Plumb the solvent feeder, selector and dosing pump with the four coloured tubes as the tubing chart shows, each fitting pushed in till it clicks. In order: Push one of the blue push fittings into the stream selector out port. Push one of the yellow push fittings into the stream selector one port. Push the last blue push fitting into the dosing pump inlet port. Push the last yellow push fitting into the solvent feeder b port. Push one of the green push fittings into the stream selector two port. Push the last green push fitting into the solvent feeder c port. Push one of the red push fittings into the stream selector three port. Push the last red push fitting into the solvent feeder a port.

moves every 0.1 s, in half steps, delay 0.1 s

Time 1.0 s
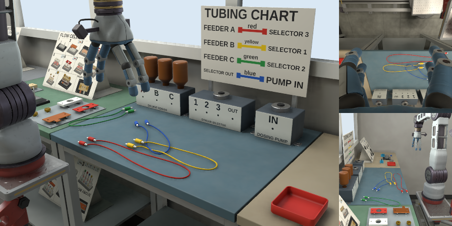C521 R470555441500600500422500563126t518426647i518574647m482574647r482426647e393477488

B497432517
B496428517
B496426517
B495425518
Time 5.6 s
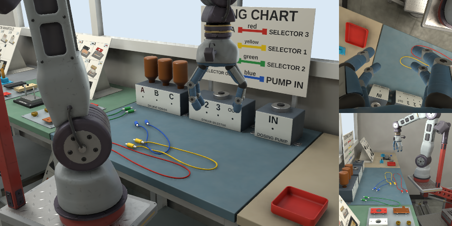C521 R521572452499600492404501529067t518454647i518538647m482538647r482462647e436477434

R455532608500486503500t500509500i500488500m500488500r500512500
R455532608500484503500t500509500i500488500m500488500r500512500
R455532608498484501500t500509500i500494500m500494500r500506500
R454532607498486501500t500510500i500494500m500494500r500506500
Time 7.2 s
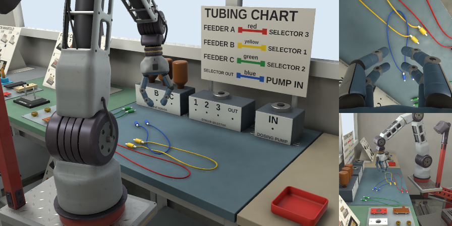C521 R483599537503598482401500487023t518480646i518520647m482520647r482480647e458484474

R459558597497486500500
R466564584497486500500
R471568571497488500500
R479558549500490500500
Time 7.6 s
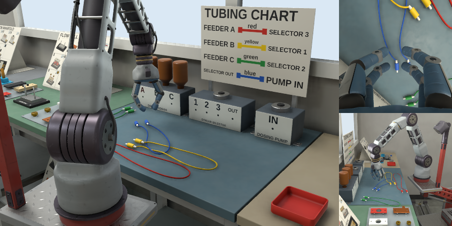C521 R476611555505598479402500478023t518480646i518520647m482520647r482480647e458493493

R486544530500492500500
R496522514500496500500
R498508507
R500500500500500500500
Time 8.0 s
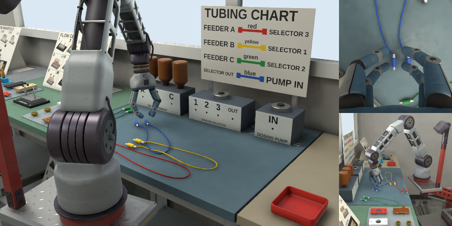C521 R474617559506598479403500475023t518480646i518520647m482520647r482480647e457497499

hold
hold
hold
R504512499t500501500i500498500m500498500r500502500
R509524498t500502499i500497499m500497499r500503499
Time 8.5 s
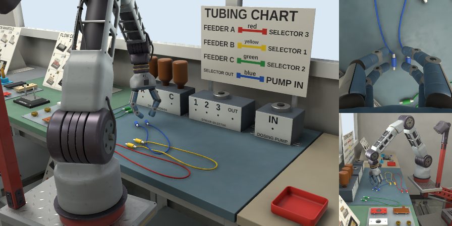C521 R474618559506598479403500475023t518480646i518520647m482520647r482480647e458497499

R509536495t500510497i500486495m500486495r500514495
R506538498t500502500i500498500m500498500r500502500
R503532497t500504499i500493498m500493498r500507498
R502522499t500510496i500485494m500485494r500515494
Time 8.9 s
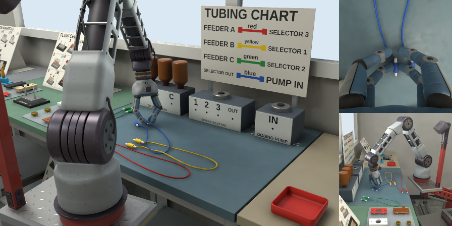C521 R476625558505598479403500475011t518485645i518513645m482513645r482487645e459500502

R500512500t500498502i500504502m500504502r500496502
Rt500495503m500506503r500494503
Rt500495503i500507504
Rt500503500i500498501m500503501r500497501
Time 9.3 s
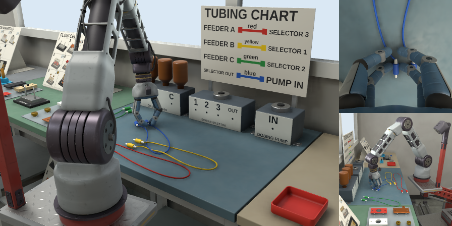C521 R476625558505598479403500475013t518485647i518514646m482514646r482486646e459500503

Rt500505500
Rt500505500i500495500m500502501
Rt500505500i500495500
Rt500505500i500495500m500503501
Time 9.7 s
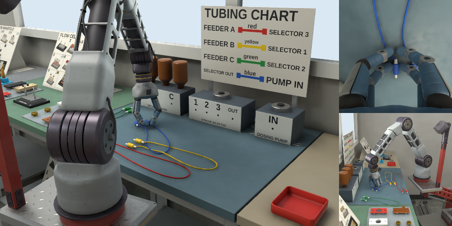C521 R476625558505598479403500475001t518491647i518509647m482514645r482486645e459500503

Rt500505500i500495500
Rt500505497i500492496m500494498r500507498
Rt500513492i500479488m500480492r500520492
R499510498t500522485i500468477m500468482r500532482
R499512498t500524484i500466474m500466479r500534479
Rt500523485i500466476m500467480
